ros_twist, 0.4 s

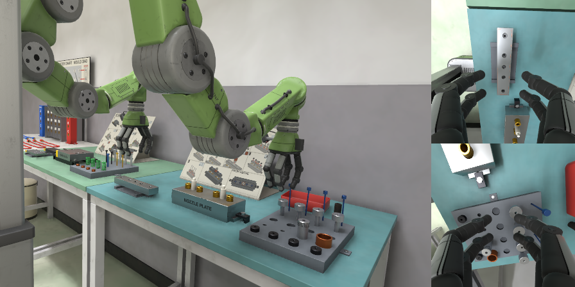R 535 -214 103, -1 1 -100, 98 -20 -1, 36, tips 18 -26 147, 18 26 147, -18 26 147, -18 -26 147. L 431 336 129, 0 0 -100, 100 0 0, 60, tips 18 38 147, 18 -38 147, -18 -38 147, -18 38 147. Base. Camera -198 -546 299, 78 62 -12, 63 -78 6

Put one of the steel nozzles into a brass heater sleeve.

right_twist: {linear: {x: 0.035, y: -0.265, z: 0.000}, angular: {x: 0.00, y: -0.02, z: -0.58}}
right_gripper: {position: 0.036}
right_thumb: {thumb_x: 0.000, thumb_y: 0.000, thumb_z: 0.000}
right_index: {index_x: 0.000, index_y: 0.000, index_z: 0.000}
right_middle: {middle_x: 0.000, middle_y: 0.000, middle_z: 0.000}
right_ring: {ring_x: 0.000, ring_y: 0.000, ring_z: 0.000}
left_twist: {linear: {x: 0.000, y: -0.001, z: 0.000}, angular: {x: 0.00, y: 0.00, z: 0.00}}
left_gripper: {position: 0.060}
left_thumb: {thumb_x: 0.000, thumb_y: 0.000, thumb_z: 0.000}
left_index: {index_x: 0.000, index_y: 0.000, index_z: 0.000}
left_middle: {middle_x: 0.000, middle_y: 0.000, middle_z: 0.000}
left_ring: {ring_x: 0.000, ring_y: 0.000, ring_z: 0.000}
cmd_vel: {linear: {x: 0.000, y: 0.000}, angular: {z: 0.000}}
